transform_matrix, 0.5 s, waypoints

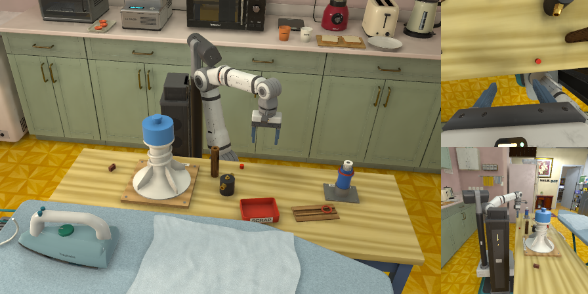R 217 -178 127, 1 -1 -100, -99 11 -1, 78. Base. Camera 60 -1550 1028, -1 82 -57, 100 3 2
matrix: -0.105 -0.994 0.006 0.217 -0.994 0.105 -0.008 -0.178 0.007 -0.006 -1.000 0.127; gripper: 0.078
base: 0.000 0.000 0.000

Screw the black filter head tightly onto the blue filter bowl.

matrix: -0.105 -0.994 0.005 0.218 -0.994 0.105 -0.008 -0.178 0.007 -0.006 -1.000 0.127
base: -0.030 -0.002 -0.032
